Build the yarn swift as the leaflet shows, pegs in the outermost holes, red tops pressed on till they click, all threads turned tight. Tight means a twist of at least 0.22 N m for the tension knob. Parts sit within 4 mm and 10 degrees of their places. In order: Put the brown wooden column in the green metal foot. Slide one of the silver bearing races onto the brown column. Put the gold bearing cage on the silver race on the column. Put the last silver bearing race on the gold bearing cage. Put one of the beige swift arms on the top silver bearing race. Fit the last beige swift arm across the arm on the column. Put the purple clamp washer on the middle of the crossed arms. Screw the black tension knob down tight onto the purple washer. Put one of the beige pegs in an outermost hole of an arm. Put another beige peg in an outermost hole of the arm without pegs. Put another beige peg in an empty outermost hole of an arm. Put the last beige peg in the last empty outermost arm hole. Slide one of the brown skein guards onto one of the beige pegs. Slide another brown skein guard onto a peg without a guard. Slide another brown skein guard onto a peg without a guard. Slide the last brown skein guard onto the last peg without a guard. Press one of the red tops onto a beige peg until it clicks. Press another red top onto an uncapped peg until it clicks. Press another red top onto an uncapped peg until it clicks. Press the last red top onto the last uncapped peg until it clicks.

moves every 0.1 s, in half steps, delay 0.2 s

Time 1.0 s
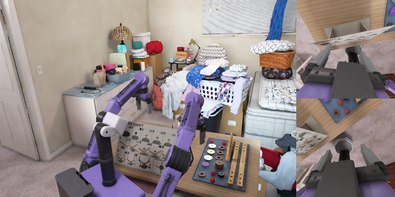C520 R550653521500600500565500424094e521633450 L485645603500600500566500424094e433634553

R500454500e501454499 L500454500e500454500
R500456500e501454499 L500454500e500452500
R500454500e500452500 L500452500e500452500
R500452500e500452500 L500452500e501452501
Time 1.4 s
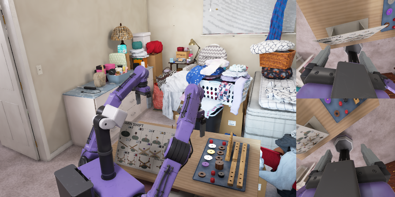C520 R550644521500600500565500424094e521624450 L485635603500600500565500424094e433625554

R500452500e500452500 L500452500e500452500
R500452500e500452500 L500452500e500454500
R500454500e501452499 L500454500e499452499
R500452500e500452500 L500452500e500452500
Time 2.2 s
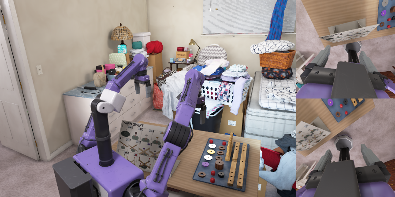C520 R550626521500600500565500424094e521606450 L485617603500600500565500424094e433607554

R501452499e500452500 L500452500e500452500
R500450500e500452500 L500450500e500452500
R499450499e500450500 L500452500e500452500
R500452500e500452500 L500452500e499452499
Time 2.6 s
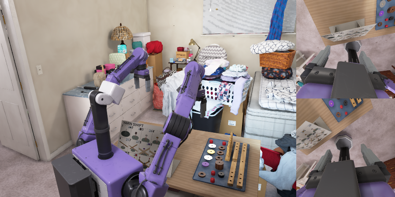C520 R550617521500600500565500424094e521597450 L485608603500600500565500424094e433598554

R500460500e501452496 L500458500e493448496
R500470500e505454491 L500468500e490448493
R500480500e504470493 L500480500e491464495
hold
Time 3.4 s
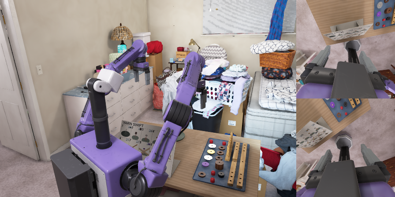C520 R550608521500600500565500424094e521586449 L485599603500600500565500424094e432586553

hold
B500500499
B500500491
B500500479
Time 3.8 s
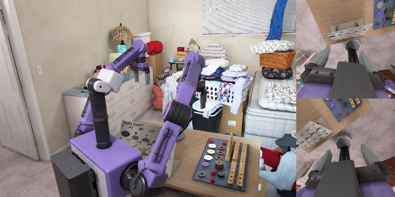C520 R550608521500600500565500424094e521586449 L485599603500600500565500424094e432586553

R503500497 L503500497 B500500465
B500500453
L505498494 B500500443
R503500494 B500500435
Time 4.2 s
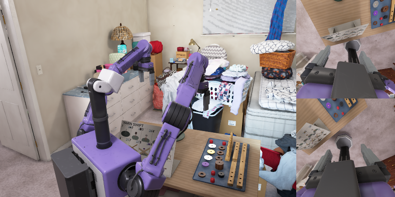C520 R556608507500600500556500417094e519586441 L500599596500600500556500417094e440586553

B500500429
B500500425
R499498499 B500500424
L500498497 B500500426
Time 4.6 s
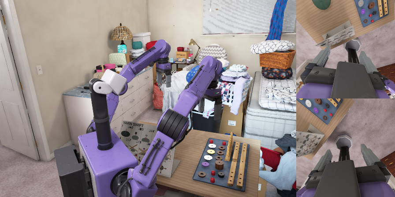C520 R562608483500600500540500408094e513586424 L524599581500600500540500408094e459586550

B500500430
B500500435
B500500443
L497500503 B500500454
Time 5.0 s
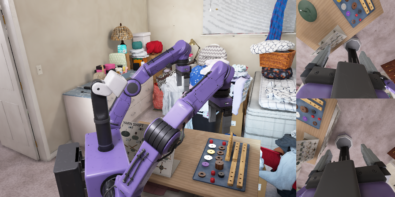C520 R563608455500600500519500402094e502586408 L547599559500600500519500402094e476586542

R499500504 B500500466
L497500506 B500500478
B501500491
R500498506 L497500506 B508500501
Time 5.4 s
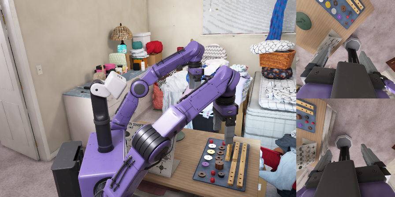C520 R561608441500600500508500400094e496586401 L557599546500600500508500400094e484586537

B520500505
B534500508
B546500510
B555501512
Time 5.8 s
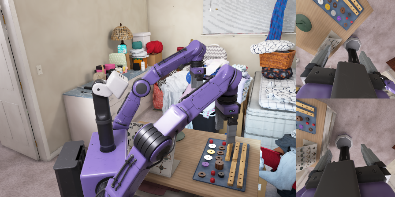C520 R567607444501600500509500400094e504586403 L562598548501600500509500400094e491586539

B560501512
B561501511
B557501510
B550501510
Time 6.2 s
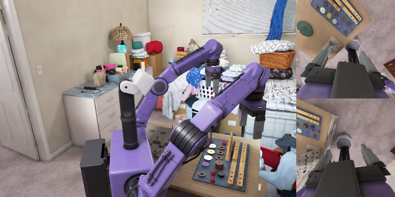C520 R596608451500600500513500401094e531586408 L586600555500600500513500401094e514586543

R494498497 B541500507
B529500504
B514500503
hold
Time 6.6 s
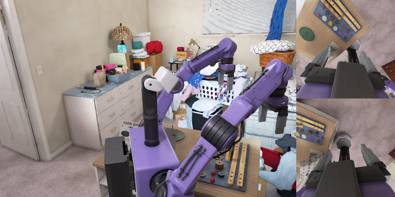C520 R616609457499600500515500401094e551586412 L604600561499600500515500401094e530586547

hold
hold
hold
hold
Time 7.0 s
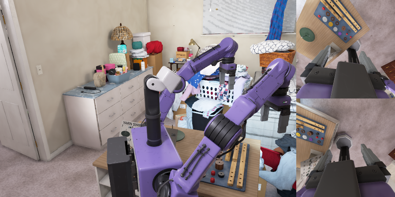C520 R613607457500600500515500401094e551586412 L601599561500600500515500401094e530586547

hold
hold
hold
hold
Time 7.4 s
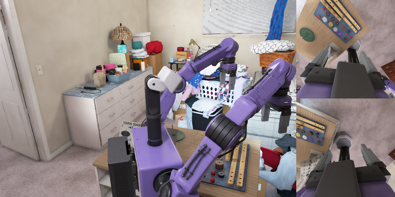C520 R614608457500600500515500401094e551586412 L602599561500600500515500401094e531586547

hold
hold
B501500502
B506500510
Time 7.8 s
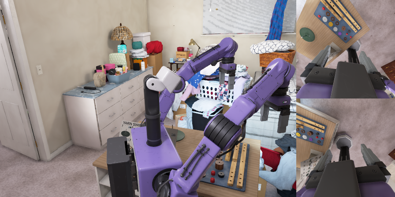C520 R614608457500600500515500401094e551586412 L602599561500600500515500401094e530586547

B511500520
B512500522
hold
hold
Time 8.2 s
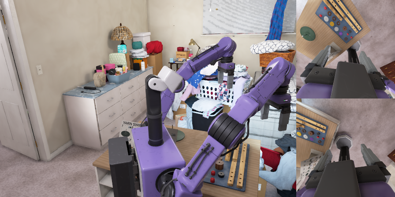C520 R618608463500600500520500402094e558586415 L601599567500600500520500402094e530586549

hold
hold
hold
hold
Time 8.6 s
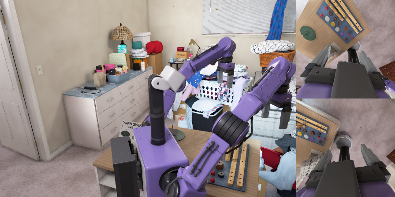C520 R618608463500600500520500402094e558586416 L601599567500600500520500402094e531586550

hold
hold
hold
L496502496500502500500
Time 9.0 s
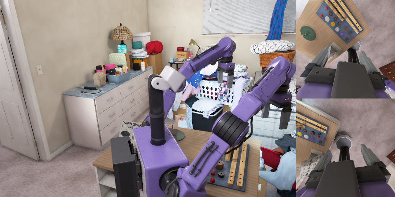C520 R619608464500600500520500402094e558586416 L602600568500600500520500402094e531586550

L497534497500512503500
L500570500499522504500
L500602503500532506500
L497616503500538506500
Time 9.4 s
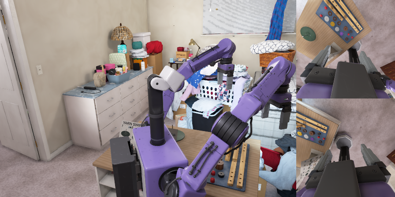C520 R618608464500600500520500402094e558586416 L601605567498600500513500401094e527584550

L497624500500542506500
L496624499500542506495
L499624499502542507500
L499624501502542507491
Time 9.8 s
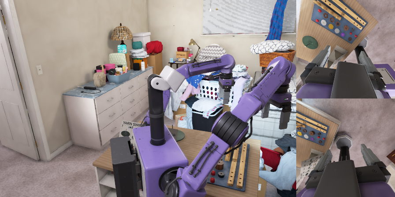C520 R618608464500600500520500402094e558586416 L601628567494600501488500401089e522583553

L499624501502542507500e509516535
L497624500502542507492
L497624500503540506500
L499624501503540506496
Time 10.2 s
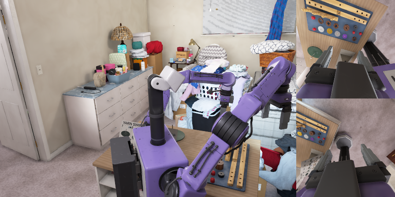C520 R619608464500600500520500402094e558586416 L600652567490599505461500408072e523585559

L499624501503542506500
L499624501503542506500
L499624501504540504500e538534524
L499624501504540504500e542538522
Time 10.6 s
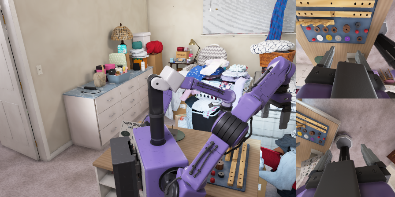C520 R619608464500600500520500402094e558586416 L600676568488599510438500422068e529590563

L499624501504542504500e546542518
L499624501506542503500e549546512
L500624503506540503500
L501622501506540503500
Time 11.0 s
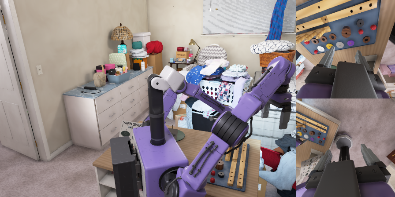C520 R619608464500600500520500402094e558586416 L600699568488598516419500441068e537598567

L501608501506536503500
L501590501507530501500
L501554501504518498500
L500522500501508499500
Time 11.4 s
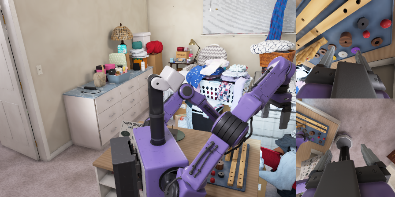C520 R619608464500600500520500402094e558586416 L600720568490597522407500462068e547607566

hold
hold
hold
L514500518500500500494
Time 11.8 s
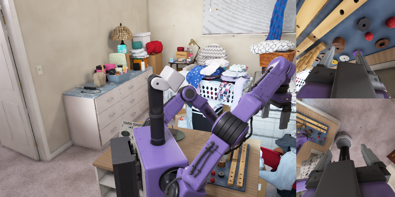C520 R618608464500600500520500402094e558586416 L600723568492597523406500466068e548608566

L527502533500500500493
L536502541
L533502538
L521500525
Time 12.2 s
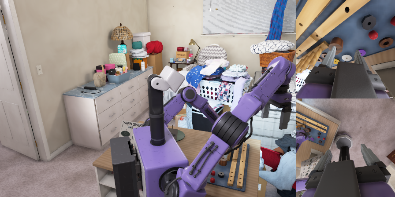C520 R619608464500600500520500402094e558586416 L604723573492597523406500466061e549611568

hold
hold
L500498500
hold
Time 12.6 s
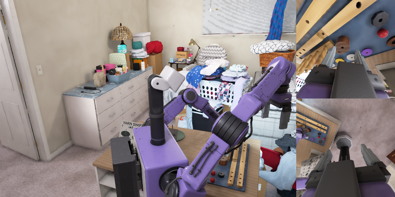C520 R619608464500600500520500402094e558586416 L607723576492597523406500466061e550613569

L501500501500498500500
L503500503500490500500
L506500505500482500507
L507498507501474501500
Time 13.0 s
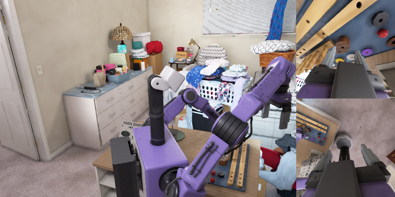C520 R619608464500600500520500402094e558586416 L607723577491597523407500464061e550613569

L509498508500470500500e508514500
L506498508500470500500e507512501
L506498508500476500500
L504498504500486500500
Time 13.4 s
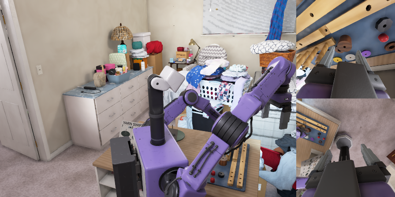C520 R619608464500600500520500402094e558586416 L608723578487597521415500448068e551616568

hold
hold
L500514500
L499528501
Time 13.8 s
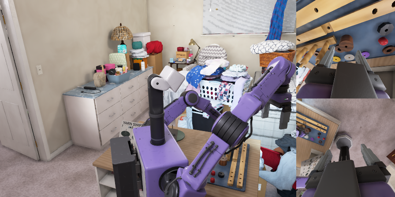C520 R619608464500600500520500402094e558586416 L609723578486597520418500442068e552616568

L499546501
L500552500
L500542500
L500522500
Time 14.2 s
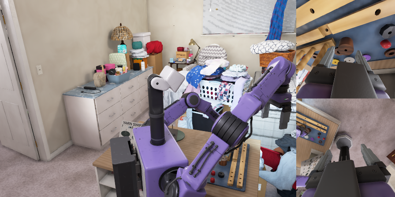C520 R619608464500600500520500402094e558586416 L609730579485597520418500442068e554621567

hold
hold
hold
L500500500500500500470
hold
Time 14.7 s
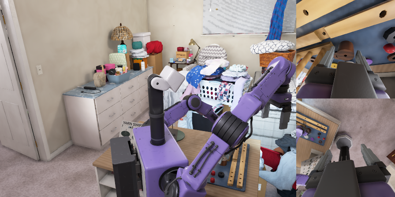C520 R618608464500600500520500402094e558586416 L609733579486597520418500443068e555622567

hold
hold
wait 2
L499476501
L493450507
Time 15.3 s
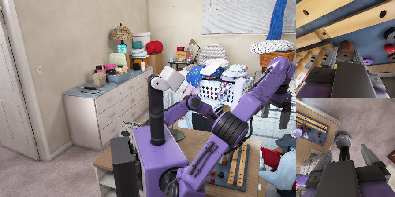C520 R619608464500600500520500402094e558586416 L609733579486597520418500443051e555622567

L481426526
L464422548
L446436570e438454547
L436458588e434468554
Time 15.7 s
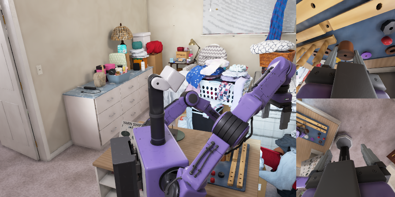C520 R619608464500600500520500402094e558586416 L606722583486597520418500443051e549614570

L431474597e433478555
L429480598e434484551
L428482597
L429482595
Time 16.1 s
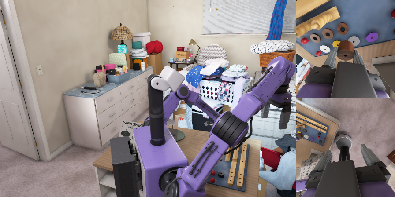C520 R619608464500600500520500402094e558586416 L594715600486597520418500443051e536609581

L429482595
L429482598
L429482598e431504537
L429482598e432508536
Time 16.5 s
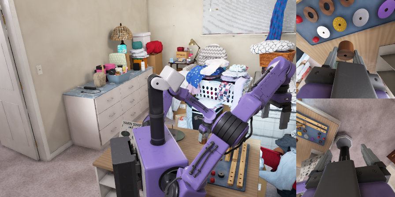C520 R619608464500600500520500402094e558586416 L580712619486597520418500443051e524608588

L428482597501502501500e436512531
L428480597e440512527
L429480598e444516522
L431482597e450520522
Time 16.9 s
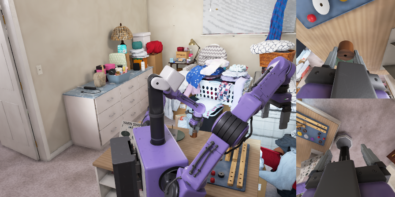C520 R619608464500600500520500402094e558586416 L565708640486597520418500443051e511610595

L431484597e457520517
L428482597e475510510
L428482597e494504503
L431480594e503506503
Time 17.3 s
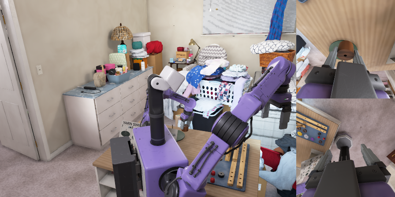C520 R618608464500600500520500402094e558586416 L552705658486597520418500443051e503613599

L440482583e503512506
L451484569e499518510
L469490542
hold
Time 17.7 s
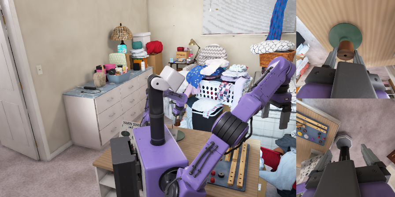C520 R619608464500600500520500402094e558586416 L542702673486597520418500443051e503615600

hold
hold
L501500499
hold
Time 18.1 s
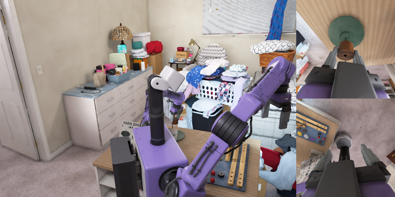C520 R619608464500600500520500402094e558586416 L541702674486597521418500443051e503616600

L493504510501500501500
L483506528506500503500
L476508535507500504500
L479508529
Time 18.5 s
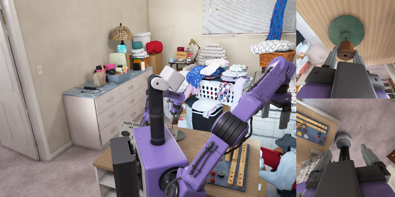C520 R619608464500600500520500402094e558586416 L540702676485596522418500443051e503617601

L488508519
L495508509
L499510501501500501500
L500510500
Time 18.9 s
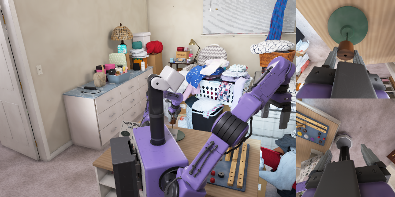C520 R618608464500600500520500402094e558586416 L537704681484596524418500443051e503620602

L501510499
L501512496
L503514494
L503518497
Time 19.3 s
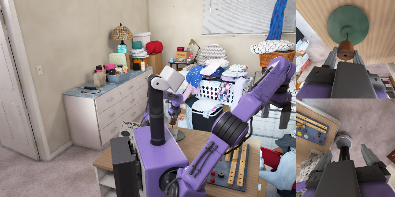C520 R618608464500600500520500402094e558586416 L537706680483595524418500443051e504621602

L503516497
L503512497
L503510497
L501506499497500497500
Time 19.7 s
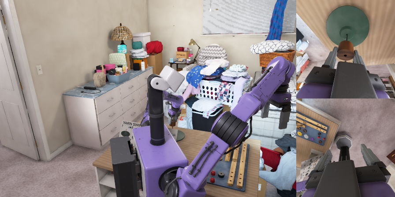C520 R618608464500600500520500402094e558586416 L537709680483595525418500443051e505622602

L500506500
L500504500497500497500
hold
hold
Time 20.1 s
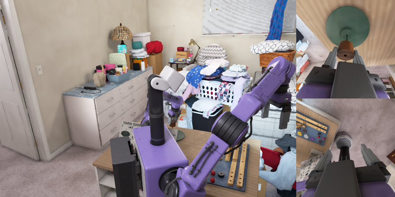C520 R618608464500600500520500402094e558586416 L536710681484596524418500443051e504623603

hold
L503506500497500497500
L501516501494500495500
L500532500
L500546500497500497500
